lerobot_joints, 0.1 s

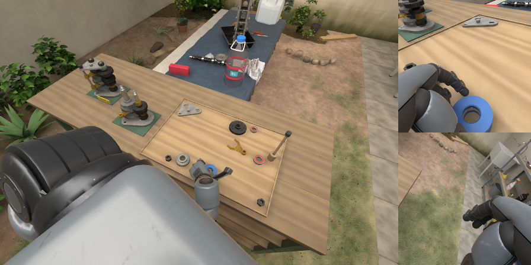R joints 5 135 -29 134 70 -17 62, 486 -380 331, 0 0 -100, 100 0 0, 96, tips 17 -13 122, 29 106 123, 6 107 125, -18 107 121. L joints -33 14 -35 111 -48 -73 134, 348 225 28, 44 -10 -89, -11 -99 6, 48, tips 16 -2 124, 28 -90 125, 6 -44 74, -13 -40 66. Torso joints 815. Base. Head 43 54. Camera 104 50 720, 43 40 -81, 68 -73 0
{"right_j1.pos": 5.0, "right_j2.pos": 135.2, "right_j3.pos": -28.6, "right_j4.pos": 134.0, "right_j5.pos": 69.7, "right_j6.pos": -17.2, "right_j7.pos": 62.4, "right_grip.pos": 100, "right_thumb_x.pos": 16.8, "right_thumb_y.pos": -12.7, "right_thumb_z.pos": 121.9, "right_index_x.pos": 29.1, "right_index_y.pos": 106.0, "right_index_z.pos": 123.5, "right_middle_x.pos": 5.6, "right_middle_y.pos": 107.0, "right_middle_z.pos": 124.6, "right_ring_x.pos": -18.0, "right_ring_y.pos": 106.8, "right_ring_z.pos": 121.1, "left_j1.pos": -32.8, "left_j2.pos": 14.1, "left_j3.pos": -35.2, "left_j4.pos": 111.2, "left_j5.pos": -48.4, "left_j6.pos": -73.3, "left_j7.pos": 134.2, "left_grip.pos": 50, "left_thumb_x.pos": 16.5, "left_thumb_y.pos": -2.2, "left_thumb_z.pos": 123.6, "left_index_x.pos": 27.5, "left_index_y.pos": -89.9, "left_index_z.pos": 124.7, "left_middle_x.pos": 5.6, "left_middle_y.pos": -44.0, "left_middle_z.pos": 74.5, "left_ring_x.pos": -13.1, "left_ring_y.pos": -40.4, "left_ring_z.pos": 66.4, "t1.pos": 815.1, "forward.pos": 0.0, "left.pos": 0.0, "turn_left.pos": 0.0, "pan.pos": 43.1, "tilt.pos": 53.9}

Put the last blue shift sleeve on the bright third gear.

{"right_j1.pos": 5.0, "right_j2.pos": 135.2, "right_j3.pos": -28.6, "right_j4.pos": 134.0, "right_j5.pos": 69.7, "right_j6.pos": -17.2, "right_j7.pos": 62.4, "right_grip.pos": 100, "right_thumb_x.pos": 16.8, "right_thumb_y.pos": -12.7, "right_thumb_z.pos": 121.9, "right_index_x.pos": 29.1, "right_index_y.pos": 105.9, "right_index_z.pos": 123.5, "right_middle_x.pos": 5.6, "right_middle_y.pos": 107.0, "right_middle_z.pos": 124.6, "right_ring_x.pos": -18.0, "right_ring_y.pos": 106.8, "right_ring_z.pos": 121.1, "left_j1.pos": -32.7, "left_j2.pos": 14.0, "left_j3.pos": -35.1, "left_j4.pos": 110.4, "left_j5.pos": -48.5, "left_j6.pos": -72.9, "left_j7.pos": 134.6, "left_grip.pos": 50, "left_thumb_x.pos": 16.6, "left_thumb_y.pos": -3.0, "left_thumb_z.pos": 123.6, "left_index_x.pos": 27.1, "left_index_y.pos": -90.2, "left_index_z.pos": 124.7, "left_middle_x.pos": 5.6, "left_middle_y.pos": -44.1, "left_middle_z.pos": 74.6, "left_ring_x.pos": -13.2, "left_ring_y.pos": -40.4, "left_ring_z.pos": 66.5, "t1.pos": 815.1, "forward.pos": 0.0, "left.pos": 0.0, "turn_left.pos": 0.0, "pan.pos": 43.0, "tilt.pos": 53.9}
